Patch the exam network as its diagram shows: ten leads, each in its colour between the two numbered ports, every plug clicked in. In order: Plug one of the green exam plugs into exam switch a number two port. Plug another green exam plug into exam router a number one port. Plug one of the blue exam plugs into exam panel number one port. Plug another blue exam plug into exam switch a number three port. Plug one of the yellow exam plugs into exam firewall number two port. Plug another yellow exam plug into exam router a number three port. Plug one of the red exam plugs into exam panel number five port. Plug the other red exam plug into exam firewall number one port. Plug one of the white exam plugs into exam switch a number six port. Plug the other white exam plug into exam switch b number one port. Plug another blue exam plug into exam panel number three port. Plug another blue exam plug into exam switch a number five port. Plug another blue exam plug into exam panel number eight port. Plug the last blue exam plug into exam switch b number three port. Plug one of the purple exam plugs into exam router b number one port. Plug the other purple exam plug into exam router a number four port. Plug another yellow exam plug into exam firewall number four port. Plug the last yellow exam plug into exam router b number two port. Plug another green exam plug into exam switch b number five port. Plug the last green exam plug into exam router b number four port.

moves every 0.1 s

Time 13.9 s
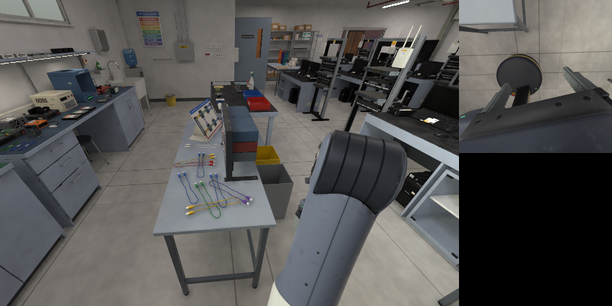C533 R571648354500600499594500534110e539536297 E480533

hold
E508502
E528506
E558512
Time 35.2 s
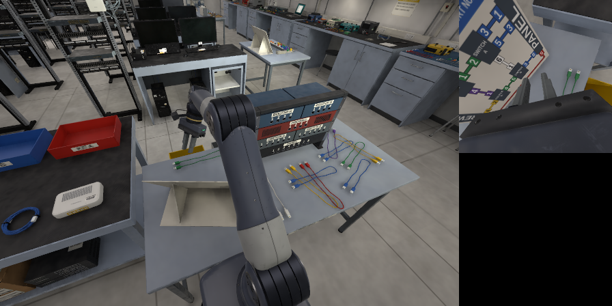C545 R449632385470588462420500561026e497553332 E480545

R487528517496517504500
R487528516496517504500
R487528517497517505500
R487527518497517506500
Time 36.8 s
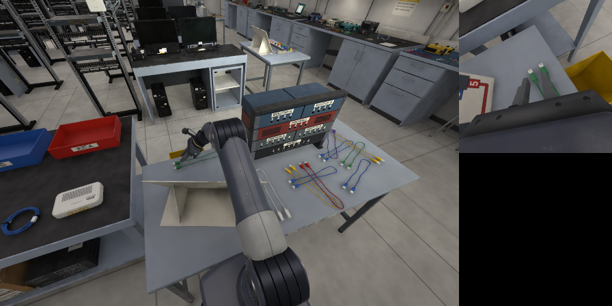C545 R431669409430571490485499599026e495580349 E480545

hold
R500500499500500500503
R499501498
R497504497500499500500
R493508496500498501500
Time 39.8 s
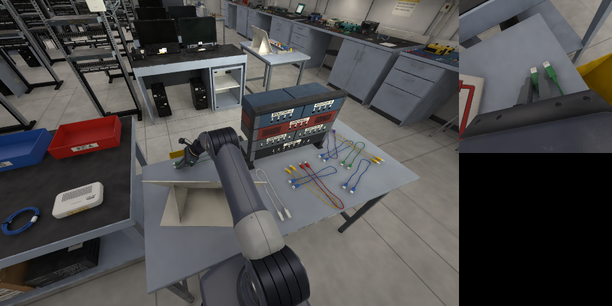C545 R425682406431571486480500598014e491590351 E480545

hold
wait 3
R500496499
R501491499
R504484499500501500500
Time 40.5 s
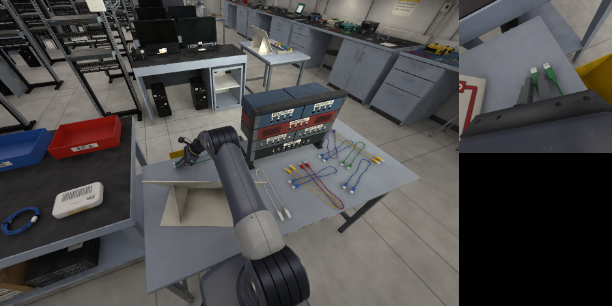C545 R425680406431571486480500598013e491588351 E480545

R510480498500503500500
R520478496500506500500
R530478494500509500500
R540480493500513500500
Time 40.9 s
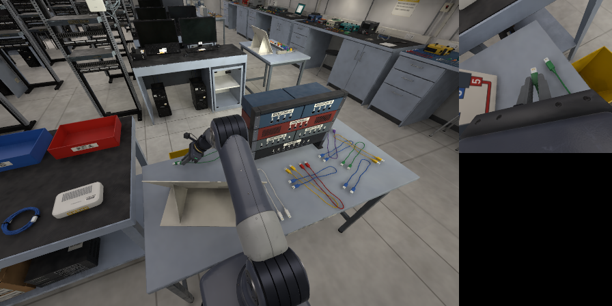C545 R435671404430571494492500600013e496576348 E480545

R547482492500515499500
R549483491499516499500
R550483491499517499500
R550484491500516499500
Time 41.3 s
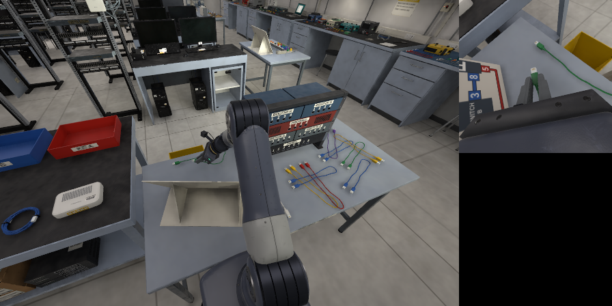C545 R456664401431572512517500599013e507560340 E480545

R551484491500516499500
R550484491500516500500
R550484491500517500500
R551484491500517499500
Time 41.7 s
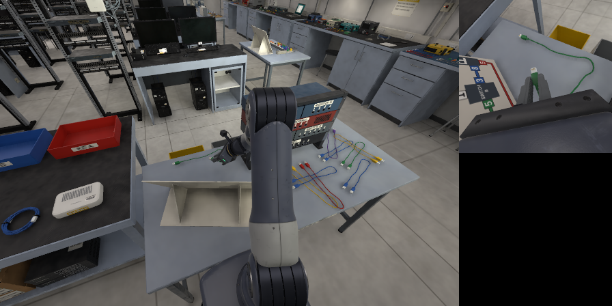C545 R478657397436572529541500591013e517548331 E480545

R551483491499516499500
R551483491499516499500
R551484492500516499500
R552484492500516500500
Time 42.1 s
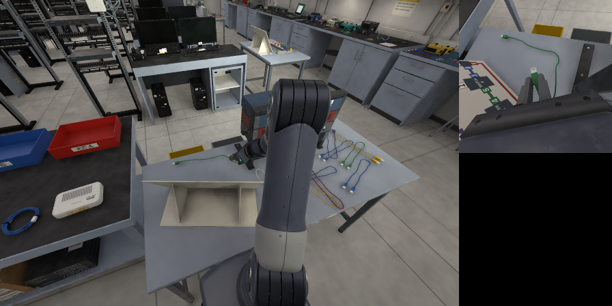C545 R501650394446572543562500578013e526540321 E480545

R551484493500516500500
R552484495500516500500
R551486497500515500500
R553490499500515500500
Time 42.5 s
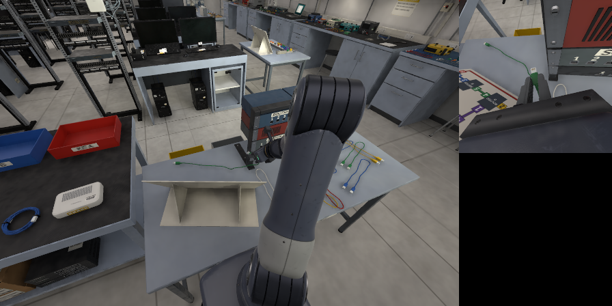C545 R523644392457572554579500562013e533535311 E480545

R555493501501516500500
R553495503501517500500
R550497504501516500500
R539502507501513500500
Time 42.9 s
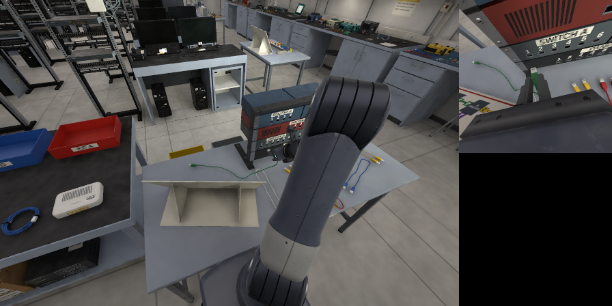C545 R546642394471571564591500541013e539534308 E480545

R526507511501510500500
R511510513500506500500
R501510514
R497509511
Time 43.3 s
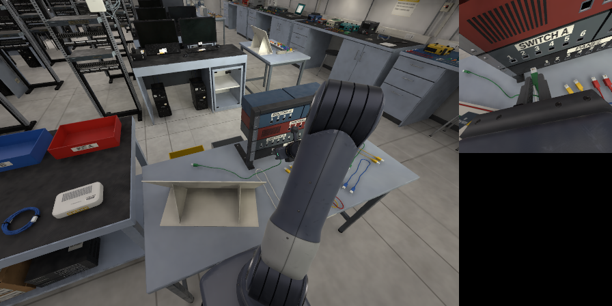C545 R550646399475571566594500535013e542537313 E480545

R498505507
R498502503
hold
hold
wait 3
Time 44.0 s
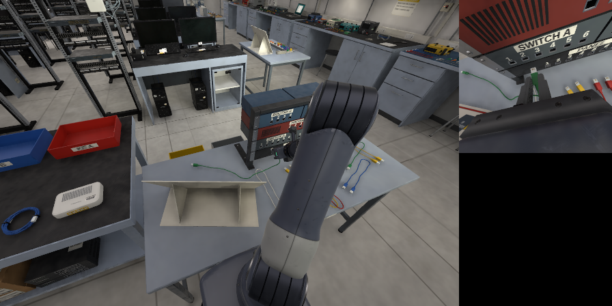C545 R549647401475571566594500535013e542539315 E480545

R499500500
hold
hold
R500499499
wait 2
R498499500
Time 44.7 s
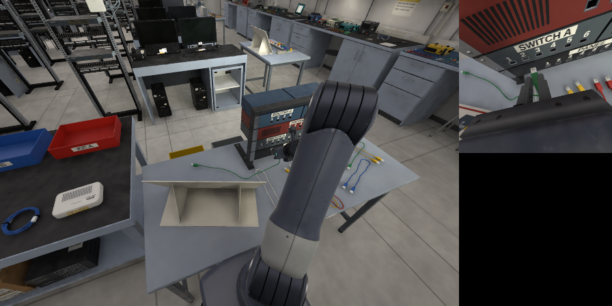C545 R549647401475571566594500535013e542539315 E480545

R496499501
R493498502
R492497503
R493498503
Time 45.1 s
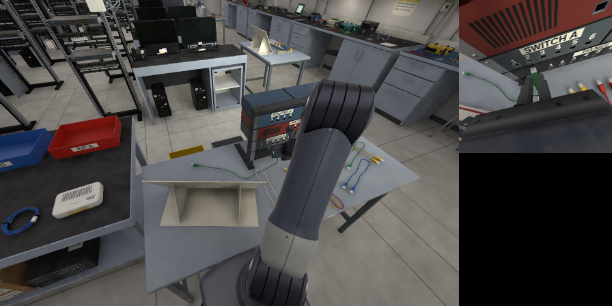C545 R546647402475571566594500535013e541538315 E480545

R495498502
hold
R499499500
hold
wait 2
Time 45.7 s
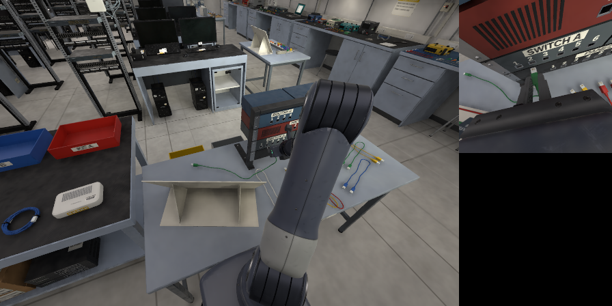C545 R545647403475571566594500535013e540538315 E480545

R500500501
R499500503
R499500504
R498500504
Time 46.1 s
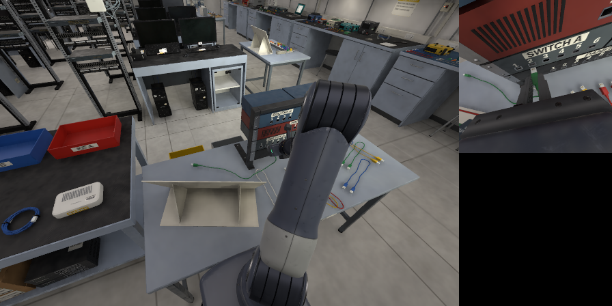C545 R545647404475571566594500535013e540539316 E480545

R498500504
R498499504
R498499504
R498500504
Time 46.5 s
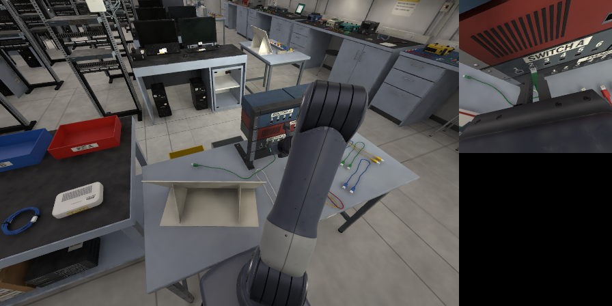C545 R544647406475571566594500535013e540539317 E480545

R499500504
R499499504501500500500
R498500505
R498500505
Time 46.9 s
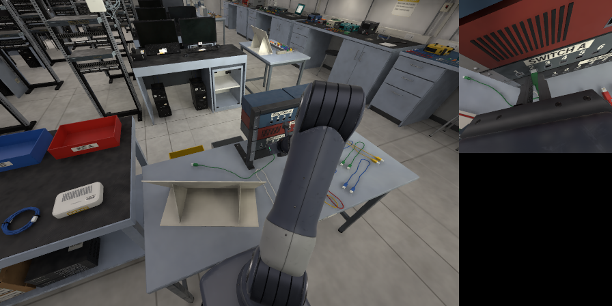C545 R543647408475571566594500535013e540540318 E480545

R498499506
R497499506
R497500507
R497500509
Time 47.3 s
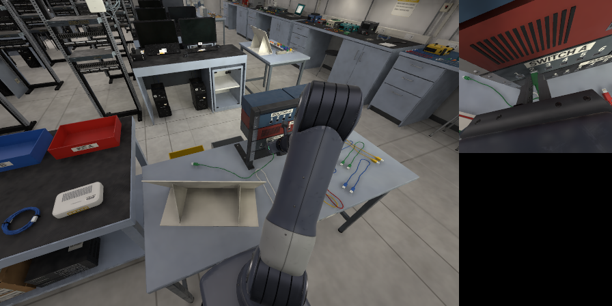C545 R543647409476571566594500535013e539540319 E480545

R497500509
R497500508
R499500500
R499500500501500500500
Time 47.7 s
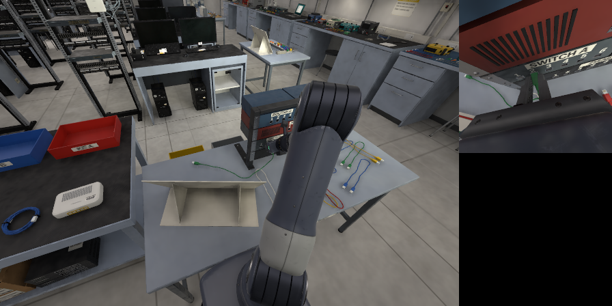C545 R543647409476571566594500535013e539540319 E480545

hold
R499500501
hold
hold
R499500499
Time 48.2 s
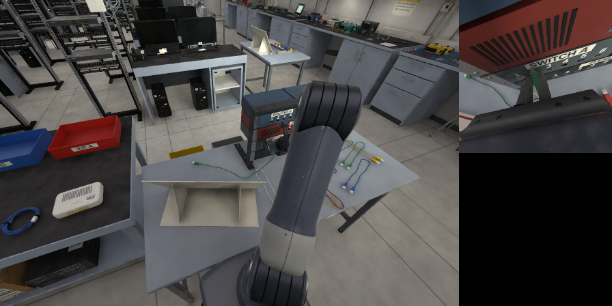C545 R543647409476571566594500535013e539540319 E480545

R500500498
hold
hold
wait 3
R500500498500500500515
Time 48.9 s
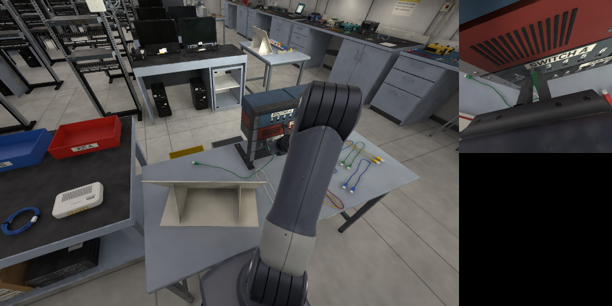C545 R543647409476571566594500535013e539540319 E480545

R500500498500500500508
hold
hold
R501498498
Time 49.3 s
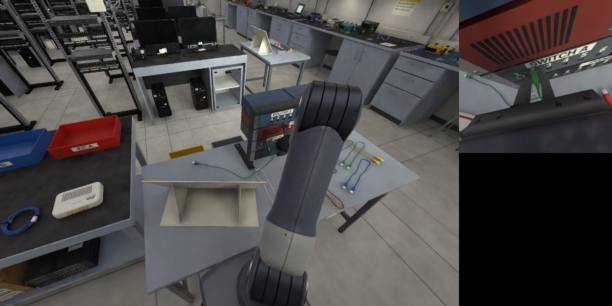C545 R543647409476571566594500535021e539540319 E480545

R501496495
R502493491500500500505
R504489487
R504487483
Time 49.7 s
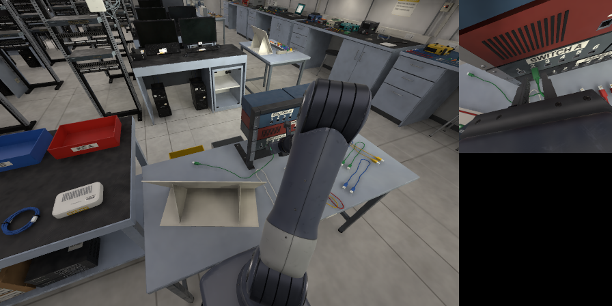C545 R544643404476571566594500535026e539538315 E480545

R501486480500499500500
R492490479500497500500
R481495478499495500500
R469502482499492500500
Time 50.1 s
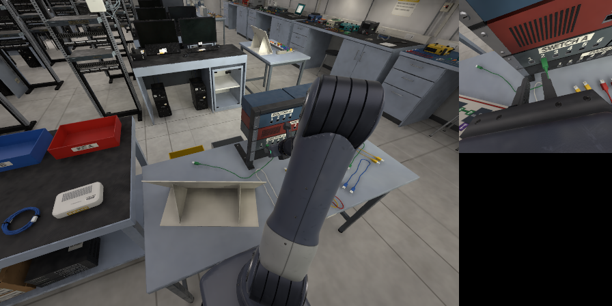C545 R539640395472571564592500540026e537533308 E480545

R458507486500489501500
R452512492500487501500
R449514497501486500500
R447515500501485501500
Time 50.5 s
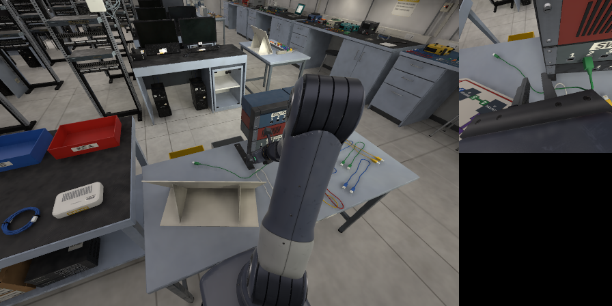C545 R518645393460570558582500557026e532534310 E480545

R447515501501485501500
R448515502501485501500
R448514502501486501500
R449514503501486501500
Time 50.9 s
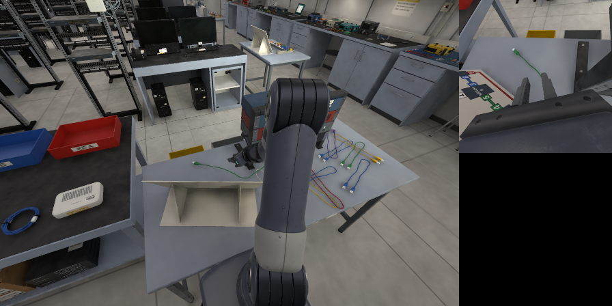C545 R494652393447569549568500574026e525539319 E480545

R450515505501485501500
R452515510500484501500
R456515516500484500500
R457515521500483499500
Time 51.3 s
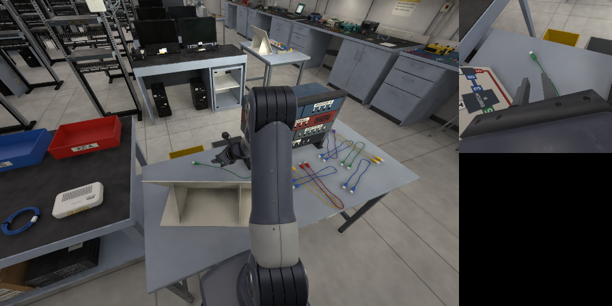C545 R474659399437569535548500588026e517547330 E480545

R459516524500483499500
R463514524499484499500
R466513523499485499500
R474510518500489500500
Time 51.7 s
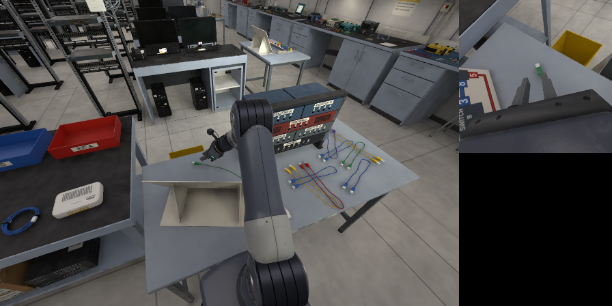C545 R458666409432571518526501597026e509560341 E480545

R483507511500493500500
R492502506501496500500
R497500502
hold
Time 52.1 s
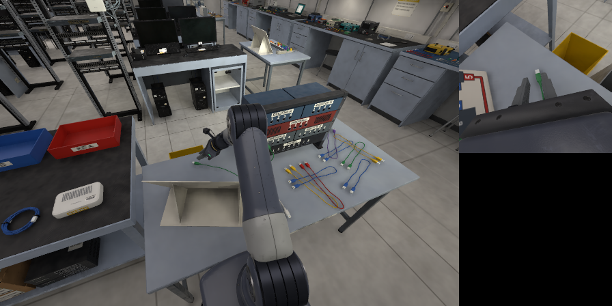C545 R454667411431571515521500598026e507565344 E480545

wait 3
R501499500
R502498500
hold
hold
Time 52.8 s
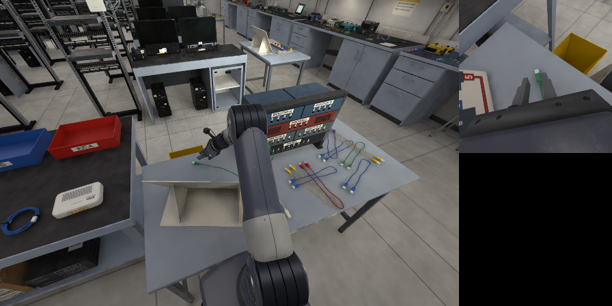C545 R455667412431571515521500598026e507565344 E480545

hold
R498503500
R496508501
R493514501
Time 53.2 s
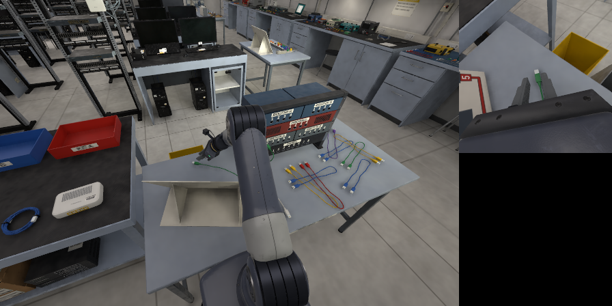C545 R453670412431571515521500598026e507567345 E480545

R490518502
R490521502
R492519502
R495516500
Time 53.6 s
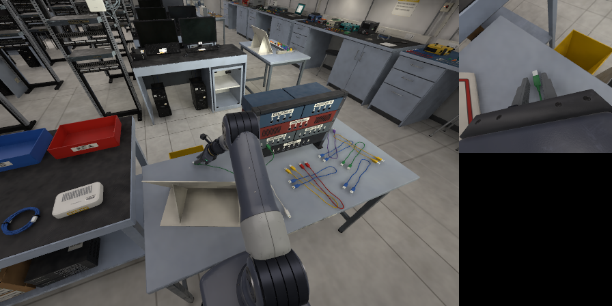C545 R449678413431571515521500598026e504573348 E480545

R498514500
R499510500
R500506499
hold
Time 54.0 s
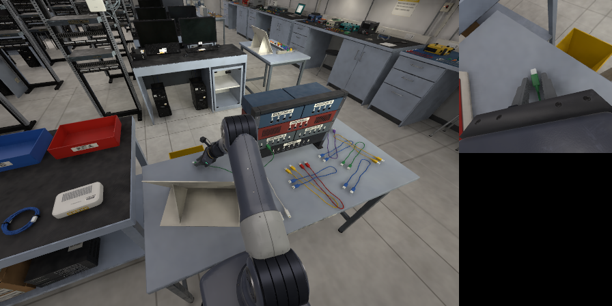C545 R449683413431571515521500598026e503577350 E480545

hold
R500499499500500500474
hold
hold
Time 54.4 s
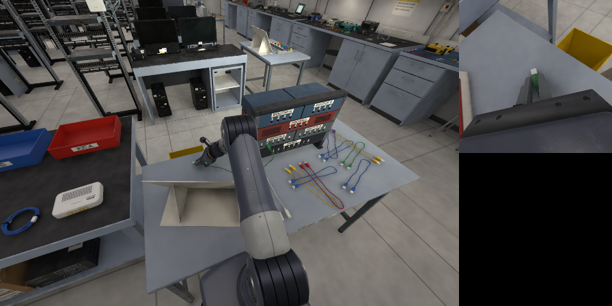C545 R448683413431571515521500598014e503577350 E480545

R501499500
hold
hold
hold
R500496499
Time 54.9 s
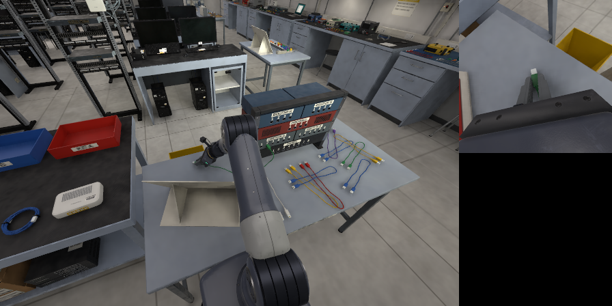C545 R449682413431571515521500598013e503577350 E480545

R501491499
R503483498500501500500
R506477497500503501500
R513472494500505501500
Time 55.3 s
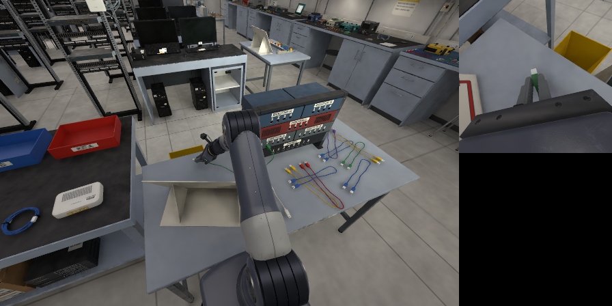C545 R450675412431570517524500597013e504572348 E480545

R520469490500508501500
R529467486501512502500
R535467484501514503500
R538468483501515502500
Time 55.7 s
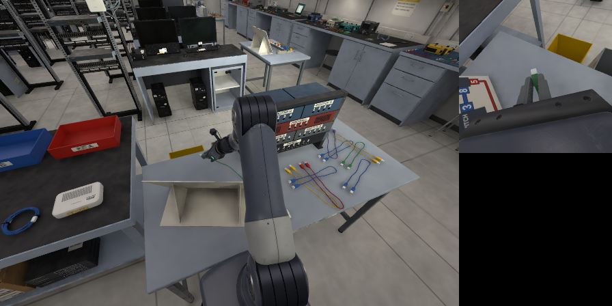C545 R463661407433568531542500591013e510556338 E480545

R539469483501515502500
R541469484500514502500
R542469485500513501500
R544470486500512500500
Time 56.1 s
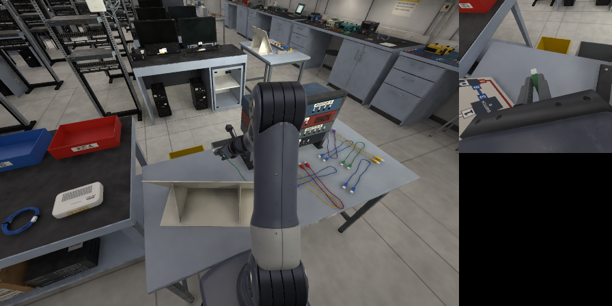C545 R481647400440566545560500580013e518542325 E480545

R545471487500511500500
R546471488500511500500
R545472488499511499500
R546472488499511499500
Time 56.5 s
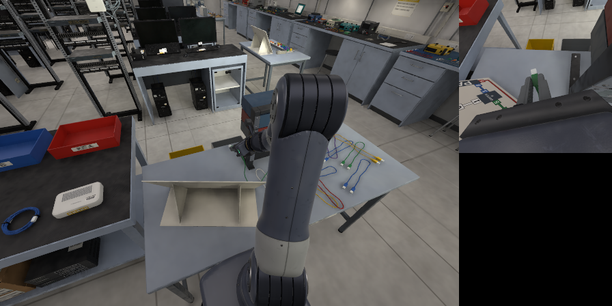C545 R501635395449567554573500569013e525533310 E480545

R546472488500511500500
R546472489500511500500
R546472490499511499500
R545472493499511499500
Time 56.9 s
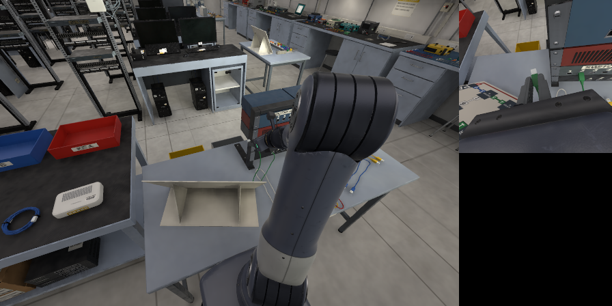C545 R521623390458567561583501556013e528527295 E480545

R546471496499511499500
R545472501498511499500
R545473505498511499500
R538478509498509499500
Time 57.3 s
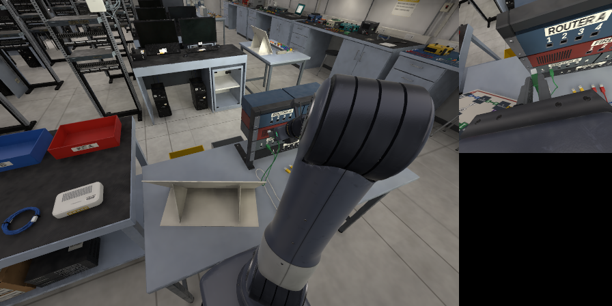C545 R540611391470569566591501541013e529526287 E480545

R530484512498507499500
R518494516499505499500
R507501519500503499500
R498507519
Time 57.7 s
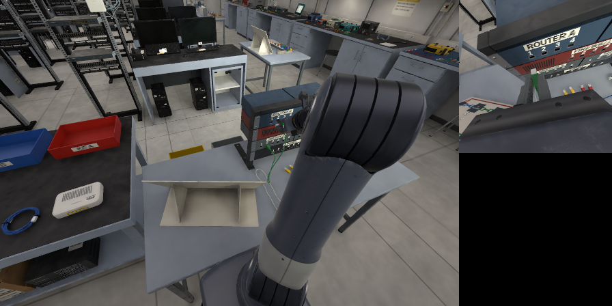C545 R547609399475571566593500536013e531527291 E480545

R494508517
R495507513
R497504508
hold
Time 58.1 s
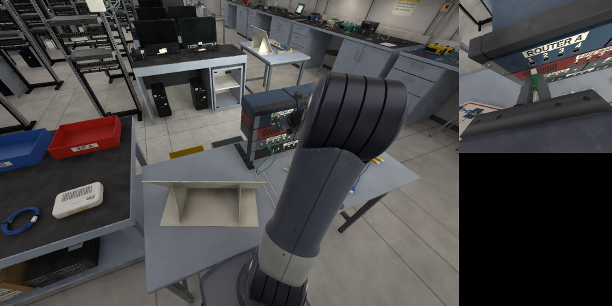C545 R545612404475570566593500536013e532528296 E480545

R500500500
hold
hold
hold
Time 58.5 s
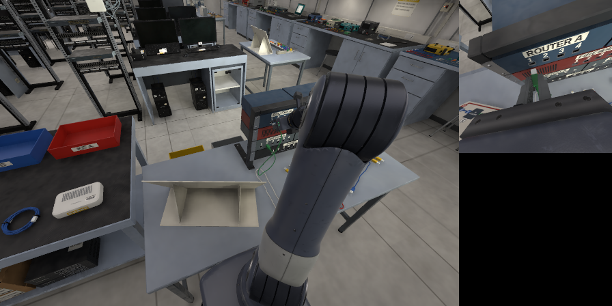C545 R545612404475570566593500536013e532528297 E480545

hold
hold
R499500499
hold
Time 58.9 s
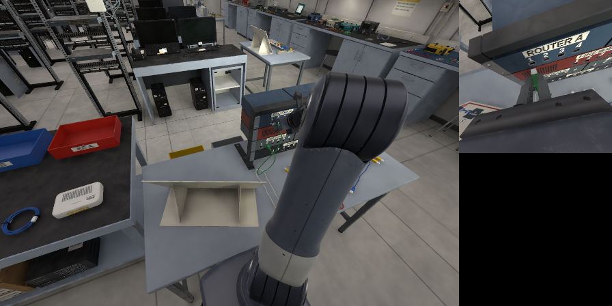C545 R545612403475570566593500536013e532528297 E480545

hold
hold
R500499501
R500499502
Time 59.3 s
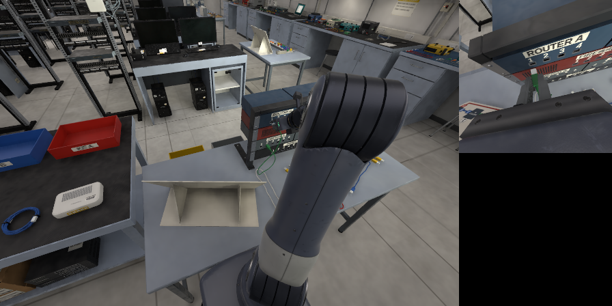C545 R545612404475570566593500536013e532528297 E480545

R499500504
R498500505
R498500505
R498500504
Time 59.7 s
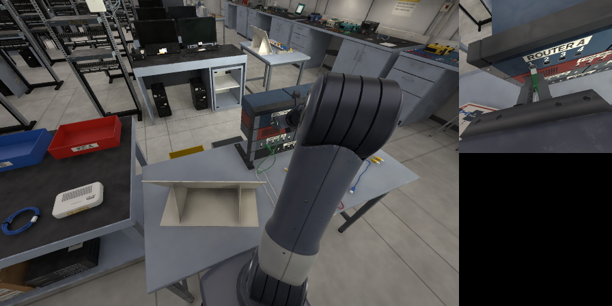C545 R544612406475570566593500536013e533529298 E480545

R498499504
R498499504
R499499504
R499500503
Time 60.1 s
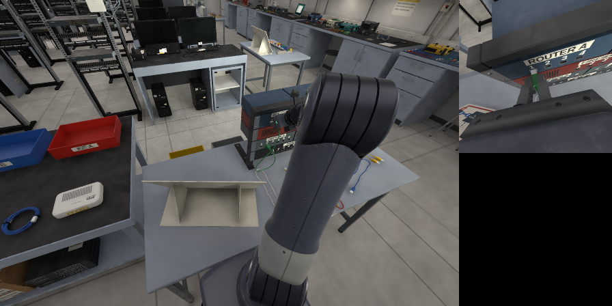C545 R543612408475570566593500536013e533529300 E480545

R498500504
R498500505
R498500506
R497500506
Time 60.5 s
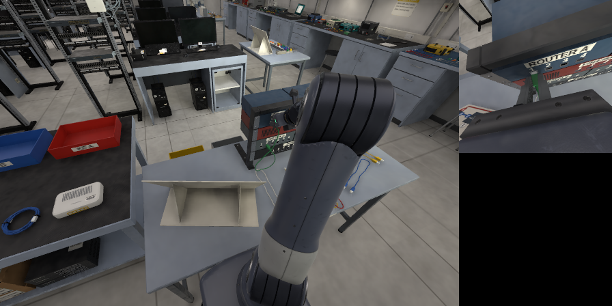C545 R543612409475571566593500536013e533530301 E480545

R497500507
R497500509
R496500509
R497500508
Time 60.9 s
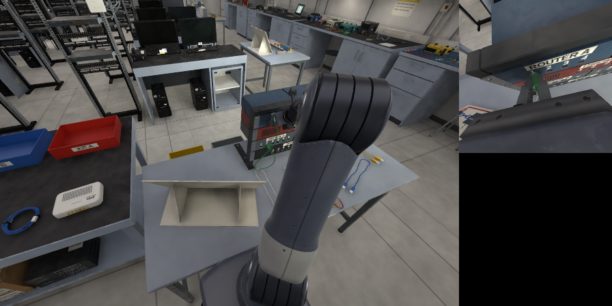C545 R542612411475571565594500535013e533530302 E480545

R500500501501500500500
hold
hold
R499500501
